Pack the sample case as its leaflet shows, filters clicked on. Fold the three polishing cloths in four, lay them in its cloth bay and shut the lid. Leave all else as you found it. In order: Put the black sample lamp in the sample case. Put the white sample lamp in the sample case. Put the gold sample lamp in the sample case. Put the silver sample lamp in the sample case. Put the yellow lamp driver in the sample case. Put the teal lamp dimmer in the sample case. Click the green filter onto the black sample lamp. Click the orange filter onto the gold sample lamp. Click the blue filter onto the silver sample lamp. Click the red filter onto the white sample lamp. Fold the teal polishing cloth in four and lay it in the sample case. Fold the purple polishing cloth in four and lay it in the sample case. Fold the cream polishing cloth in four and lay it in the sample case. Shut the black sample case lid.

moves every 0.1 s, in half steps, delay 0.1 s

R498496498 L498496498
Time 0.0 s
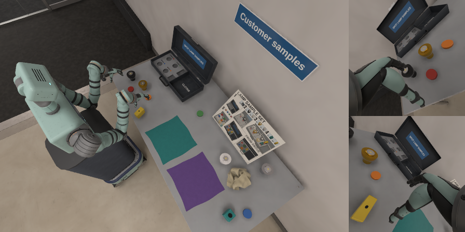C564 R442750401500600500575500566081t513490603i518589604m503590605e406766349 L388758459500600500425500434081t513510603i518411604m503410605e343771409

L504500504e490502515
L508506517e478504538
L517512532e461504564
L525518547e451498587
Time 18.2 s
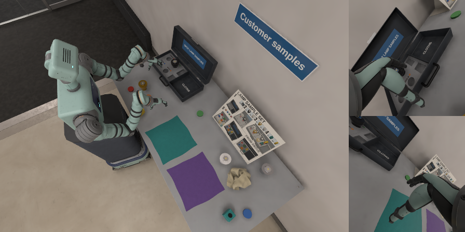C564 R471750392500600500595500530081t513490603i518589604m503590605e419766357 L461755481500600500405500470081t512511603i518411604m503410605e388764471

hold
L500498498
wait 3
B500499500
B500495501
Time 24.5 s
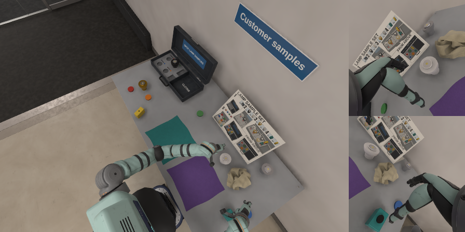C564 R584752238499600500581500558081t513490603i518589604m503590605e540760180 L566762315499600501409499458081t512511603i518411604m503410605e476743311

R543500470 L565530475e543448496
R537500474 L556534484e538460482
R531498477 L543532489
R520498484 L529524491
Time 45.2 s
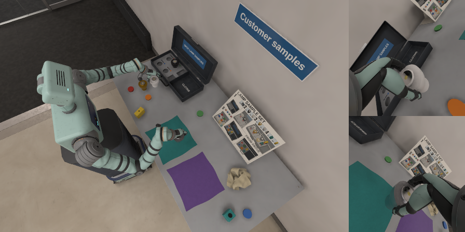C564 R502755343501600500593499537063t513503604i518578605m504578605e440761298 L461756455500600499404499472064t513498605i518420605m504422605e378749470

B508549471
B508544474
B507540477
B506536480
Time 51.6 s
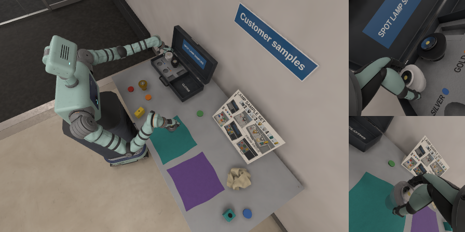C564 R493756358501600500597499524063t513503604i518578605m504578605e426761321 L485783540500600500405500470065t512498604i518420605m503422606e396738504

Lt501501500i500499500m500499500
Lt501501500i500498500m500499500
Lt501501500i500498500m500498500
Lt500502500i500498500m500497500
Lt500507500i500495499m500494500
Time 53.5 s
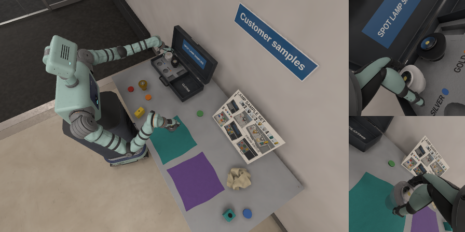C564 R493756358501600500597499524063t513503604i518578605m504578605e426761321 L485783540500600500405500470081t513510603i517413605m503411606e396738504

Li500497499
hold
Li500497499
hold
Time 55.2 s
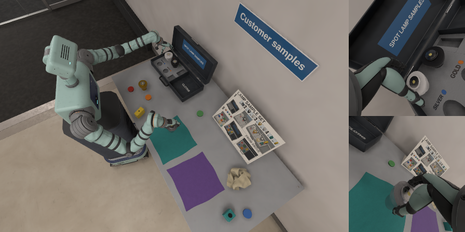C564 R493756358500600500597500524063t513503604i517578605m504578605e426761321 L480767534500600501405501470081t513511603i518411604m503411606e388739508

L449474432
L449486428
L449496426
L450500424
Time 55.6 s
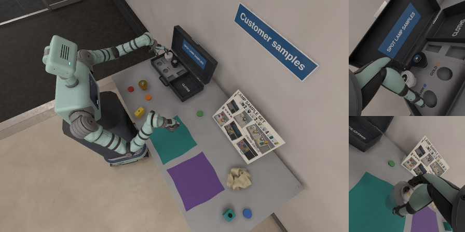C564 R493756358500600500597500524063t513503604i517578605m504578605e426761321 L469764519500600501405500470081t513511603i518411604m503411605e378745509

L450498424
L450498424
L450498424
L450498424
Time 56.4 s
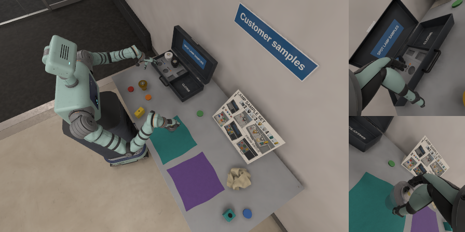C564 R493756358500600500597500524063t513503604i517578605m504578605e426761321 L448764486500600500405500470081t513511603i518411604m503411605e366754506

L449502426
L449512428
L453524433
L460534445
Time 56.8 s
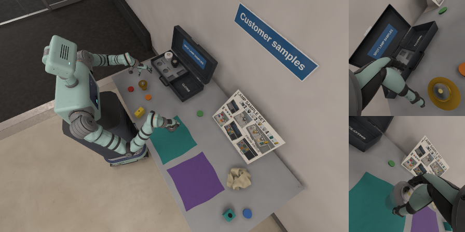C564 R493756358500600500597500524063t513503604i517578605m504578605e426761321 L438767471500600500405500470081t513511603i518411604m503411605e362759502

L468538456
L477528469
L484516482
L493508491
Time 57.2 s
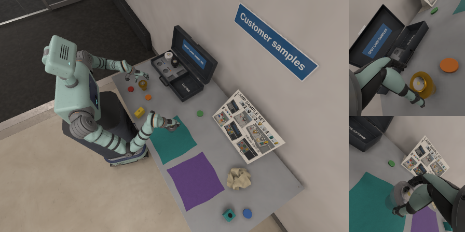C564 R493756358501600500597500524063t513503604i517578605m504578605e426761321 L433773464500600500405500470081t513511603i518411604m503411605e358763498

hold
Rt499521499 L498498500
hold
hold
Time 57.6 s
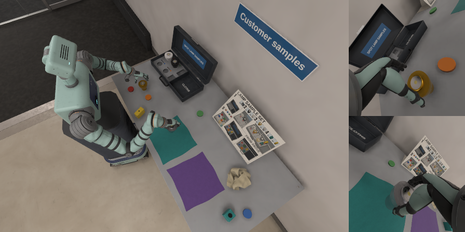C564 R493756358501600500597500524063t512503604i518578605m504578605e426761321 L432774464499600500405499470081t513511603i518411604m503411605e357763498

hold
L500498502
Rt502521499m500491500
hold
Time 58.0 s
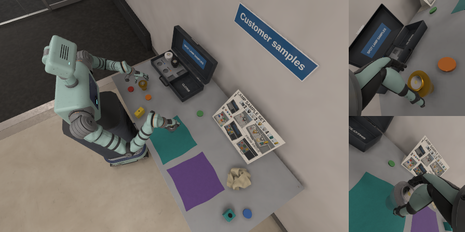C564 R493756358501600500597499524063t511503604i518578605m504578605e426761321 L433774464499600500405499470081t513511603i518411604m503411605e357763498

hold
L496510500500500498500
L496524500
L496536500
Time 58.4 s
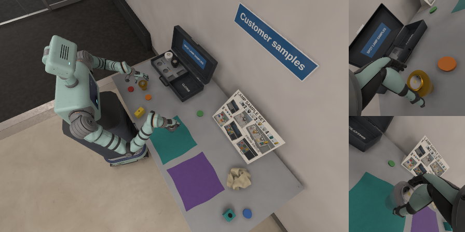C564 R493756358501600500597500524063t512503604i517578605m503578606e426761321 L432777464500600500405500470081t513511603i518411604m503411605e355763498

L498540500
L498534500
L498522500
L498508500
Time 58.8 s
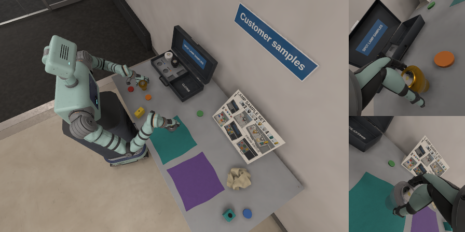C564 R493756358501600500597500524063t512503604i517578605m503578606e426761321 L432785464500600500405500470081t513511603i518411604m503411605e351763498

hold
hold
Rt503522499m500492499 Lt500495501i500505501m500506500
hold
Lt500495501i500506501m500506500
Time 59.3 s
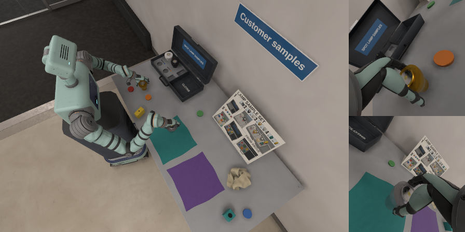C564 R493756358501600500597499524063t513503604i517578605m503578605e426761321 L432785464500600500405500470079t513507604i518415605m503415605e351763498

Lt500493500i500506500m500506500
Lm500506500
L498498500t500495500i500504500m500506500
Lt499500500i500499500m500505500
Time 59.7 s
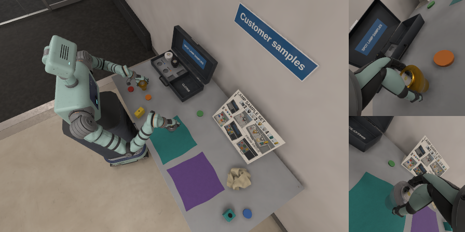C564 R493756358501600500597500524063t514503604i517578605m503578605e426761321 L432785464500600500405500470068t513501604i518421605m504421605e351763498

Lt500495501i500503501m500501501
Rt500522499 Lt500485501i500508501m500503500
Lt501477500i500514501m500505500
Lt501477499i500514500m500508499
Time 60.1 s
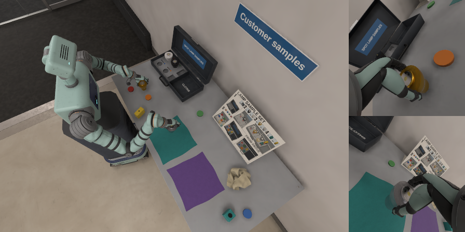C564 R493756358501600500597499524063t513503604i517578605m503578605e426761321 L432785464500600500405500470063t513498605i518423606m503422605e351763498

hold
Li499513500
hold
hold
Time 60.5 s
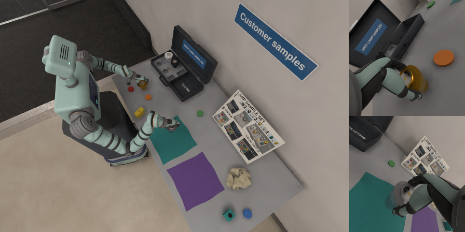C564 R493756358501600500597499524063t513503604i517578605m503578605e426761321 L432785464500600500405500470063t513499605i518423605m503422605e351763498

hold
L498482500
L500466500
L504448502
L509434509500504500500
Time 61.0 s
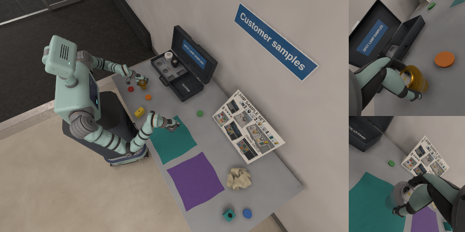C564 R493755358501600500597499524063t513503604i517578605m503578605e426761321 L433780465500600500405500470063t513499605i518423605m503423605e354763498

L522432520500506500500
L537438534502506500500
L548450543502508500500
L553462548500508498500
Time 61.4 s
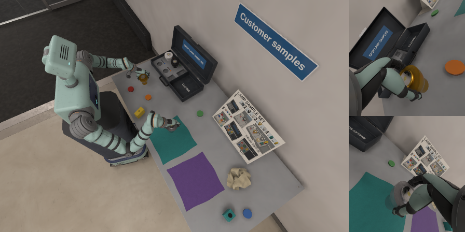C564 R493756358501600500597499524063t513503604i517578605m503578605e426761321 L439767470500600500403500474063t513499605i518423605m503423605e364758503

L555474552500508498500
L557486552500510500500
L559492552500510498500
Rt499522499i500484500 L561494553500508498500
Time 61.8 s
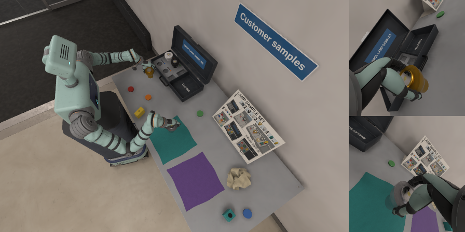C564 R493755358501600500597499524063t513503604i517578605m503578605e426761321 L452763482500600500402500481063t513499605i518423605m503423605e370752506

L561494553502508498500e534488500
L559494554502510498500e537488496
L559496554500510498500
L559500552500508498500
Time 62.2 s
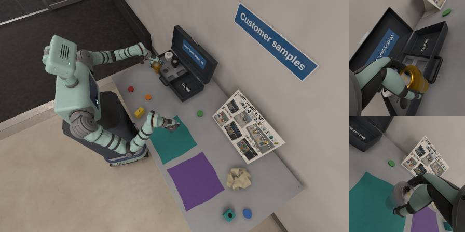C564 R493756358501600500597499524062t511503604i518577605m503579605e426761321 L466762494500600500401500489063t513499605i518423605m503423605e378749506

Rt502521499 L555514550502506498500
L548530543
L529544527
L513550511
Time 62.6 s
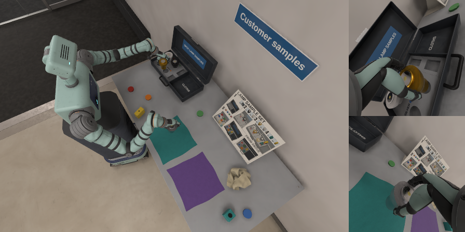C564 R493756358501600500597499524062t511503604i518578605m503579605e426761321 L477767504500600500400500492063t513499605i518423605m503422605e384747505

L502540502
L498526498
L496512498500500500500
Rt503521499i499483500
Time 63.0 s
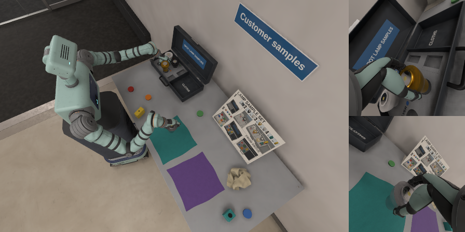C564 R493755358501600500597499524063t512503604i518578605m503578605e426761321 L478775505501600500400501492063t513499605i518423605m503423605e384749503

hold
hold
L498498498
L500500498
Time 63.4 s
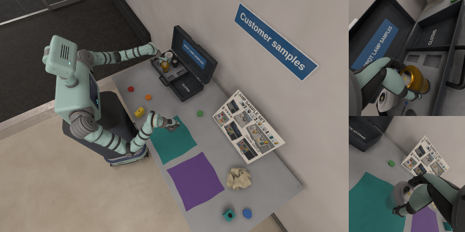C564 R493756358501600500597500524063t513503604i518578605m503578605e426761321 L478775505500600500400501492063t513499605i518423605m503423605e384749503

L500504500
L498506500
L498508498
L498508498
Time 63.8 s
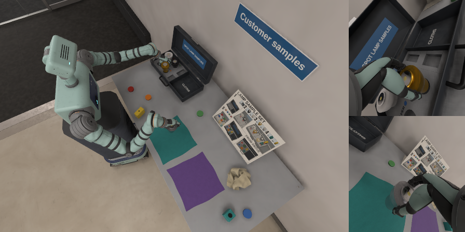C564 R493756358501600500597500524063t513503604i518578605m503578605e426761321 L478777505500600500400500492063t513499605i518423605m503423605e383750502

L498506498
L498506500
L498508500
L498508498
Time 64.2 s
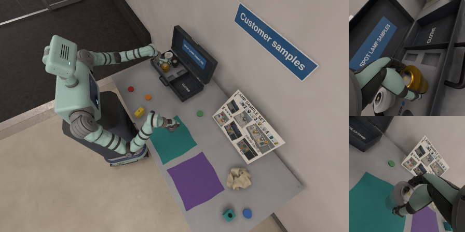C564 R493756358501600500597499524063t513503604i518578605m503578605e426761321 L479780505500600500400500492063t513499605i518423605m503423605e383750502

L498508498
L498506498
L498506500
L498506500
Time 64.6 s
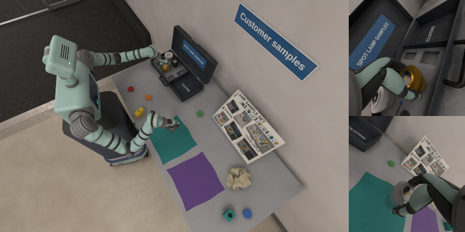C564 R493756358501600500597499524063t513503604i518578605m503578605e426761321 L479782505501600500400501492063t513499605i518423605m503423605e383751501

L498506498
hold
L496500500
hold
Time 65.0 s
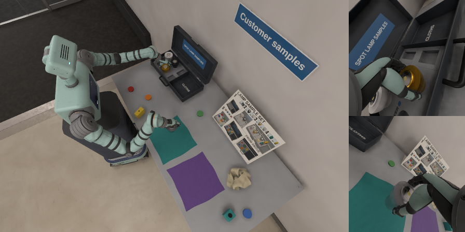C564 R493755358501600500597499524063t513503604i518578605m503578605e426761321 L479783505501600500400501492063t513498605i518422605m503422605e383752501

Rt500521499m501492500
hold
L498496500
hold
hold
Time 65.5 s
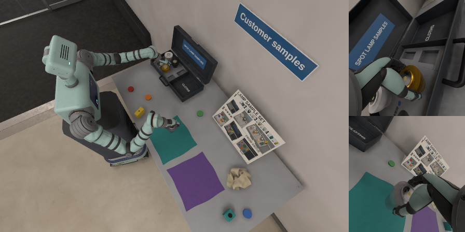C564 R493756358500600500597500524063t512503604i518578605m504578605e426761321 L479783505500600500400500492063t513498605i518422605m503422605e383751501

hold
Lt500484500i500510501m501506500
Lt500495500i500503500m500502500
Lt500501500i500499500m500499500
Lt500501500i500499500m500499500
Lt500501500i500498500m500498500
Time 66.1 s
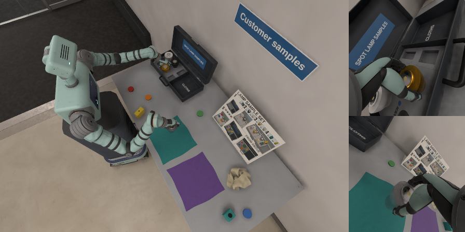C564 R493756358501600500597499524063t512503604i518578605m504578605e426761321 L479783505501600500400501492066t513500604i518421605m503421605e383751501

Lt500502500i500497500m500497500
Lt500506500i500494500m500494500
Lt500509499i500492499m500491500
hold
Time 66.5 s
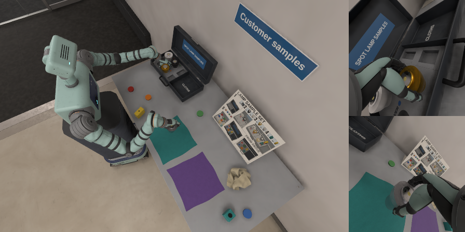C564 R493756358501600500597499524063t512503604i518578605m504578605e426761321 L479783505500600500400500492075t513504604i518416605m503417605e383751501

hold
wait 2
Rt502521499
hold
hold
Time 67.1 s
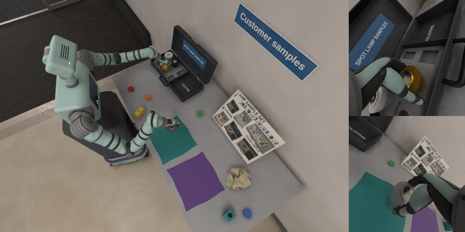C564 R493756358501600500597499524063t513503604i518578605m504578605e426761321 L479783505500600500400500492081t513509603i518412604m503411605e383751501

hold
hold
hold
L498496498
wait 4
L498496498t500498501i500501501m500503500
L498484498t500501500i500499500m500499500
L496468500t500500501i500501500m500500501
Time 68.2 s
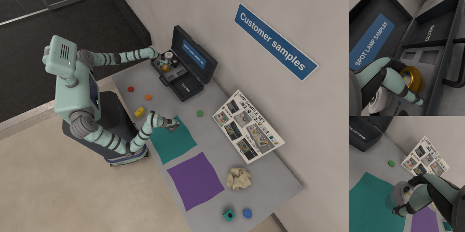C564 R493756358501600500597499524063t513503604i518578605m504578605e426761321 L479783505500600500400500492081t513509604i518412605m503413605e383751501

L494446497t500502499i500499499m500498500
L491430491500498502500t500501500i500499500
L474428477500494502500
L458436463500492500500
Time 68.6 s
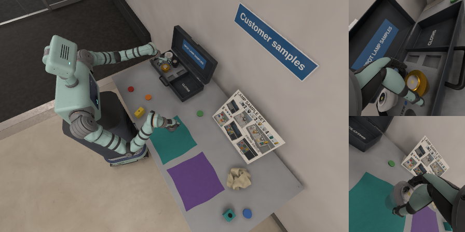C564 R493756358501600500597500524063t513503604i518578605m504578605e426761321 L477771504500600500400500491081t513510603i518411604m503411605e383748504

L449446454500490500500
L447454446500490500500
L450462438500490502500
L457468433498490502500
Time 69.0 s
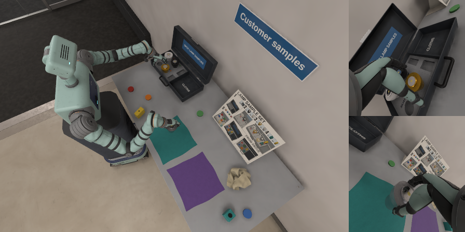C564 R493755358501600500597499524063t513503604i518578605m504578605e426761321 L466760493501600501401501483081t513511603i518411604m503411605e379748507

L465476434498492500500
L472486441500494500500e511508487
L481492456500496502500
L487494470
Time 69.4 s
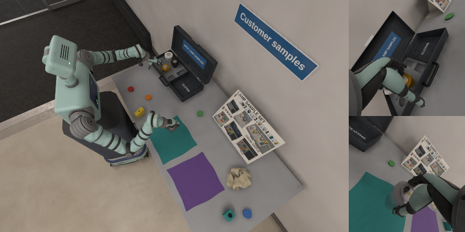C564 R493756358500600500597500524063t513503604i518578605m504578605e426761321 L460756480501600501403501478081t513511603i518411604m503411605e380749505

hold
hold
hold
L498498498500498500500
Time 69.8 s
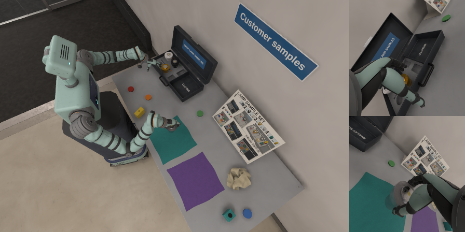C564 R493756358501600500597499524063t513503604i518578605m504578605e426761321 L459756478500600500403500477081t513511603i518411604m503411605e381749505

B500500504
B500501512
B500502523
L496496502 B500503534
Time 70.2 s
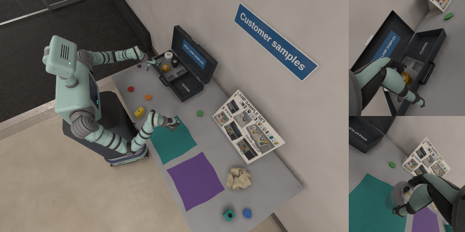C564 R494756363500600500596499528063t513503604i518578605m504578605e428761324 L456756481500600501404500473081t513511603i518411604m503411605e377749506

B500504544
B500505553
L498498502 B500506560
B500506567
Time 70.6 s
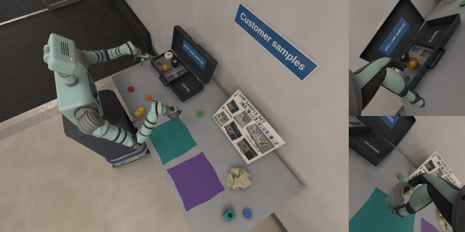C564 R496756387500600500591500542063t513503604i518578605m504578605e437761338 L440756498500600500409500458081t513511603i518411604m503411605e358749510

B500506572
B500507576
B499507577
B499507578
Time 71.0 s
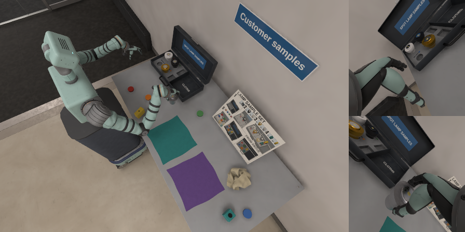C564 R493756422500600500579500562063t513503604i518578605m504578605e446761361 L413756517500600500421500439081t513511603i518411604m503411605e330749510

B500507577
B500506574
B500506568
B500506562
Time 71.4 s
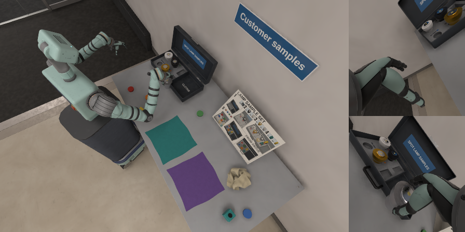C564 R481756455500600500563500578063t513503604i518578605m504578605e450761385 L382756529500600500437500423081t513511603i518411604m503411605e303749504

B500505555
B500504547
B500503537
B500502527
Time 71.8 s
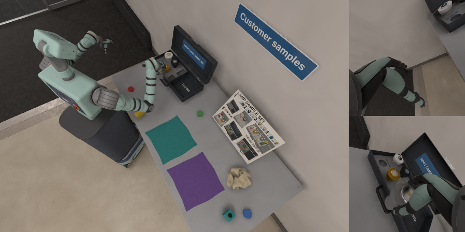C564 R470755474501600500551500586063t513503604i518578605m504578605e449761401 L361756534500600500449500414081t513511603i518411604m503411605e287749496

B500501516
hold
hold
B500500500
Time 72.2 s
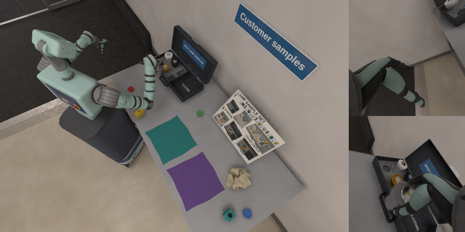C564 R468756478500600500548500588063t513503604i518578605m504578605e449761404 L357756534500600500451500413081t513511603i518411604m503411605e284749495

hold
hold
hold
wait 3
R497496510
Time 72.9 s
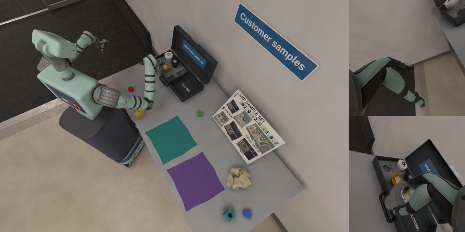C564 R468756478500600500548500588063t513503604i518578605m504578605e449761404 L357756534499600500451500413081t513511603i518411604m503411605e284749495

R493496525500498500500
R491498545500496500500
R490498559500496500500
R487498567500496500500
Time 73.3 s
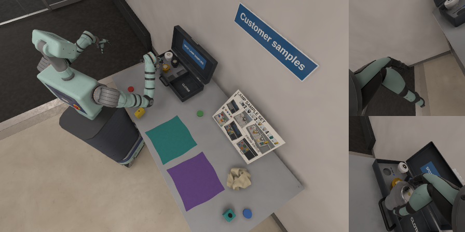C564 R466756487500600500546500589063t513503604i518578605m504578605e449758410 L357756534499600500451500413081t513511603i518411604m503411605e284749495

R486500571502494500500
R488502573502494500500
R492502574502494500500
R494504572502494500500
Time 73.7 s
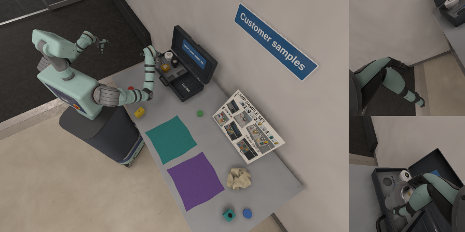C564 R464757504500600500542501591063t513503604i518578605m504578605e449752421 L357756534499600500451500413081t513511603i518411604m503411605e284749495

R494508572502494500500
R496514572502494498500
R499520568
R500534556
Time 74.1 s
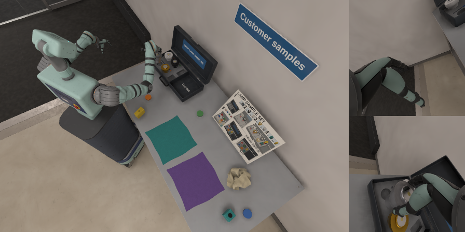C564 R464761520500600499539501592063t513503604i518578605m504578605e447744430 L357756534499600500451500413081t513511603i518411604m503411605e284749495

R501548544
R503552524502500500500
R501550506
R498538498
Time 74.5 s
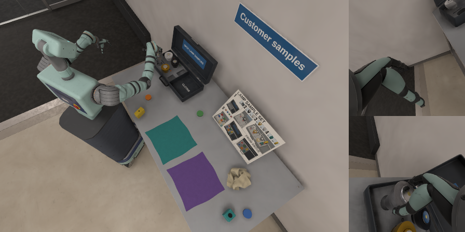C564 R464772527500600500539500592063t513503604i518578605m504578605e445743433 L357756534500600500451500413081t513511603i518411604m503411605e284749495

R498522496
R500508496
hold
hold
